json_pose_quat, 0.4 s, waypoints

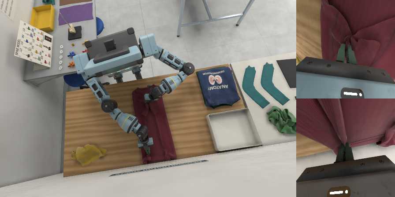R 770 -3 29, 67 -6 -74, 13 99 4, 4. L 371 104 32, -7 -47 -88, 14 87 -48, 7. Base. Camera 784 104 1270, -33 2 -94, 29 95 -9
{"right": {"position": [0.770, -0.003, 0.029], "rotation": [0.364, 0.065, 0.929, -0.006], "gripper": 0.004}, "left": {"position": [0.371, 0.104, 0.032], "rotation": [0.016, -0.076, -0.966, 0.245], "gripper": 0.007}, "base": [0.000, 0.000, 0.000]}

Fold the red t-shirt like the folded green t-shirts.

{"right": {"position": [0.770, -0.002, 0.029], "gripper": 0.030}, "left": {"position": [0.372, 0.104, 0.032], "gripper": 0.032}}
